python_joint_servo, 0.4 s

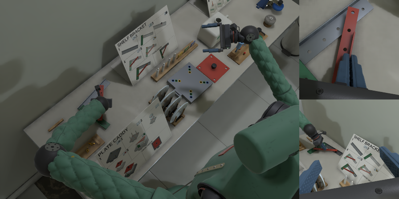R joints -16 40 36 128 95 -62 123, 575 -485 447, 72 63 -29, 69 -64 35, 110. L joints 81 22 -124 87 51 -27 -129, 818 -22 44, 36 -36 -86, -70 -71 0, 2. Torso joints 895. Base. Camera 202 462 1649, 24 -38 -89, -72 -69 10
right.servo_j([-0.286, 0.700, 0.620, 2.240, 1.651, -1.075, 2.155])
right.gripper.move(0.110)
left.servo_j([1.405, 0.379, -2.171, 1.517, 0.885, -0.466, -2.259])
left.gripper.move(0.002)
torso.move(0.895)
base.move(0.000, 0.000, 0.000)

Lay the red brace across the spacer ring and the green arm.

right.servo_j([-0.286, 0.701, 0.620, 2.241, 1.650, -1.074, 2.156])
left.servo_j([1.406, 0.375, -2.174, 1.517, 0.887, -0.474, -2.258])
left.gripper.move(0.000)
